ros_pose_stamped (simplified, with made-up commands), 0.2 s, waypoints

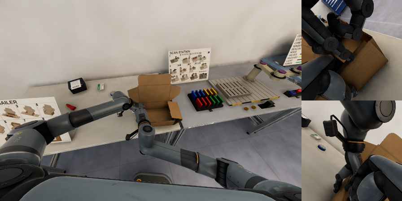R 467 103 97, 44 13 -89, 85 26 46, 0, tips 24 44 81, 24 48 124, 6 44 75, -13 40 67. L 527 121 30, 17 8 -98, -10 99 6, 3, tips 16 -42 123, 25 -63 123, 6 -61 121, -14 -61 119. Base. Head 4 50. Camera 126 5 665, 65 4 -76, 6 -100 0
right_pose: {position: {x: 0.4672, y: 0.1032, z: 0.0971}, orientation: {x: 0.580, y: 0.780, z: 0.189, w: 0.141}}
right_gripper: {position: 0.0000}
right_thumb: {thumb_x: 0.0240, thumb_y: 0.0442, thumb_z: 0.0807}
right_index: {index_x: 0.0236, index_y: 0.0484, index_z: 0.1240}
right_middle: {middle_x: 0.0056, middle_y: 0.0438, middle_z: 0.0748}
right_ring: {ring_x: -0.0131, ring_y: 0.0404, ring_z: 0.0668}
left_pose: {position: {x: 0.5273, y: 0.1206, z: 0.0298}, orientation: {x: -0.048, y: 0.994, z: 0.037, w: 0.088}}
left_gripper: {position: 0.0034}
left_thumb: {thumb_x: 0.0161, thumb_y: -0.0424, thumb_z: 0.1225}
left_index: {index_x: 0.0250, index_y: -0.0632, index_z: 0.1231}
left_middle: {middle_x: 0.0056, middle_y: -0.0614, middle_z: 0.1206}
left_ring: {ring_x: -0.0139, ring_y: -0.0615, ring_z: 0.1192}
base: {forward: 0.0000, left: 0.0000, turn_left: 0.000}
head: {pan: 0.064, tilt: 0.868}

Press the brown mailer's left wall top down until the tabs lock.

right_pose: {position: {x: 0.4662, y: 0.1011, z: 0.1008}, orientation: {x: 0.584, y: 0.779, z: 0.179, w: 0.138}}
right_thumb: {thumb_x: 0.0246, thumb_y: 0.0436, thumb_z: 0.0803}
right_index: {index_x: 0.0236, index_y: 0.0454, index_z: 0.1230}
right_middle: {middle_x: 0.0056, middle_y: 0.0438, middle_z: 0.0747}
right_ring: {ring_x: -0.0126, ring_y: 0.0405, ring_z: 0.0675}
left_pose: {position: {x: 0.5268, y: 0.1216, z: 0.0247}, orientation: {x: -0.049, y: 0.995, z: 0.039, w: 0.083}}
left_gripper: {position: 0.0000}
left_thumb: {thumb_x: 0.0205, thumb_y: -0.0653, thumb_z: 0.1116}
left_index: {index_x: 0.0260, index_y: -0.0541, index_z: 0.1200}
left_middle: {middle_x: 0.0056, middle_y: -0.0505, middle_z: 0.1167}
left_ring: {ring_x: -0.0149, ring_y: -0.0600, ring_z: 0.1191}
base: {forward: -0.0001, left: 0.0000, turn_left: 0.000}
